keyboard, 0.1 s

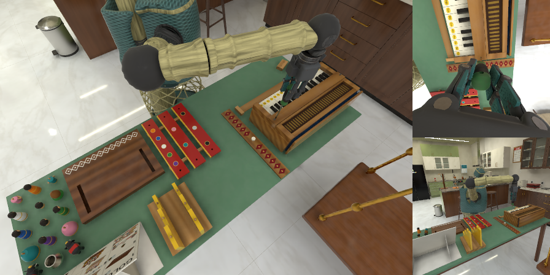R 307 566 514, 0 100 1, 22 1 -97, 30. Base. Camera 890, -1 87 49, 100 1 0

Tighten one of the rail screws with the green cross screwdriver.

> r1 w1 q12 x30
